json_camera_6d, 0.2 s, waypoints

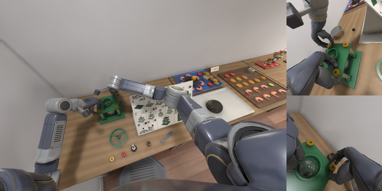R -214 -6 704, 1 61 79, -53 -67 52, 31, tips 15 24 124, 24 70 126, 6 69 125, -10 41 62, -22 40 57. L -292 95 624, 0 62 79, -43 71 -56, 30, tips 15 -24 125, 24 -69 125, 6 -69 126, -10 -41 61, -22 -40 54. Base. Camera 691, 0 -62 -79
{"right": {"position": [-0.214, -0.006, 0.704], "rotation": [-0.847, 0.423, -0.322, -0.532, -0.666, 0.523], "gripper": 0.031, "thumb": [0.015, 0.024, 0.124], "index": [0.024, 0.070, 0.126], "middle": [0.006, 0.069, 0.125], "ring": [-0.010, 0.041, 0.062], "little": [-0.022, 0.040, 0.057]}, "left": {"position": [-0.292, 0.095, 0.624], "rotation": [0.904, 0.336, -0.264, -0.427, 0.711, -0.559], "gripper": 0.030, "thumb": [0.015, -0.024, 0.125], "index": [0.024, -0.069, 0.125], "middle": [0.006, -0.069, 0.126], "ring": [-0.010, -0.041, 0.061], "little": [-0.022, -0.040, 0.054]}, "base": [0.000, 0.000, 0.000]}

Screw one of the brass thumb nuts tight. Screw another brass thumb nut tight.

{"right": {"position": [-0.215, -0.006, 0.705], "rotation": [-0.593, 0.632, -0.498, -0.805, -0.468, 0.365], "gripper": 0.031, "thumb": [0.015, 0.024, 0.124], "index": [0.024, 0.069, 0.126], "middle": [0.006, 0.069, 0.125], "ring": [-0.010, 0.041, 0.064], "little": [-0.022, 0.040, 0.059]}, "left": {"position": [-0.293, 0.094, 0.625], "rotation": [0.998, 0.055, -0.039, -0.067, 0.783, -0.619], "gripper": 0.030, "thumb": [0.015, -0.024, 0.125], "index": [0.024, -0.068, 0.125], "middle": [0.007, -0.069, 0.125], "ring": [-0.010, -0.041, 0.063], "little": [-0.021, -0.040, 0.056]}, "base": [0.000, 0.000, 0.000]}
